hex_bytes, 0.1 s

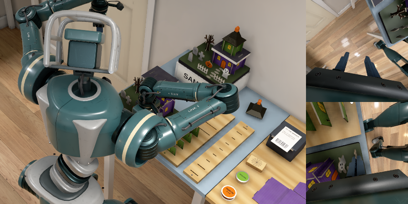R 80 1285 1144, -1 100 0, -69 0 -72, 2. L -128 1122 1506, 0 100 -1, -1 -1 -100, 48. Base. Camera 1320, 6 71 70, 100 -9 0

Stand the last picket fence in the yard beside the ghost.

7FE801810800800800FF2800800800800800800911800800800
